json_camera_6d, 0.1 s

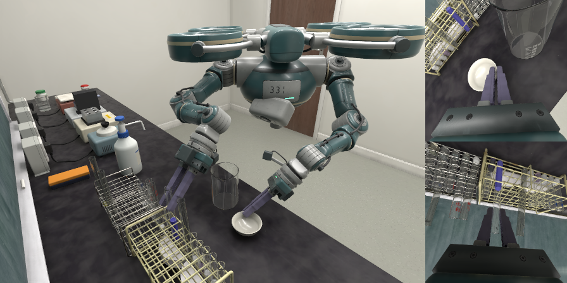R -102 142 558, -49 86 -18, 75 30 -59, 16. L 99 199 690, -70 68 21, 11 -19 98, 4. Camera 530, -4 -89 -46
{"right": {"position": [-0.102, 0.142, 0.558], "rotation": [0.451, 0.417, 0.789, 0.749, 0.304, -0.589], "gripper": 0.016}, "left": {"position": [0.099, 0.199, 0.690], "rotation": [-0.706, -0.706, -0.053, 0.114, -0.187, 0.976], "gripper": 0.004}}

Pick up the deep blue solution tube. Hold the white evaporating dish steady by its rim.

{"right": {"position": [-0.102, 0.142, 0.558], "rotation": [0.451, 0.418, 0.789, 0.749, 0.304, -0.589], "gripper": 0.012}, "left": {"position": [0.099, 0.200, 0.690], "rotation": [-0.707, -0.705, -0.053, 0.113, -0.188, 0.976], "gripper": 0.000}}
